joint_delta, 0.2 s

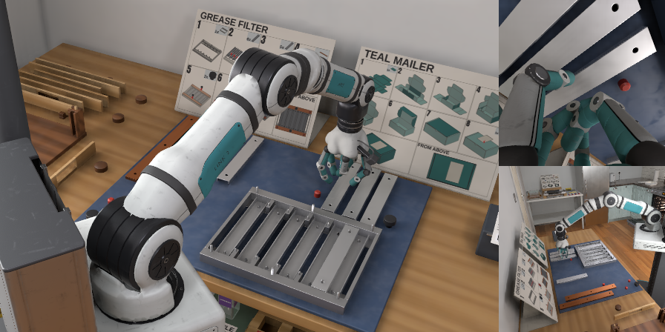R joints -23 60 61 0 59 -101, 699 275 850, 1 0 -100, -56 83 0, 44, tips 0 -28 146, -20 7 92, 18 25 147, -18 26 147, 14 4 120. Torso joints 663. Base. Camera -183 -720 1833, 42 69 -59, 87 -50 4

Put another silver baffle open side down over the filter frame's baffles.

R500501500500498500499t500500500i500500501m500500500r500500500l502501497 B500500500
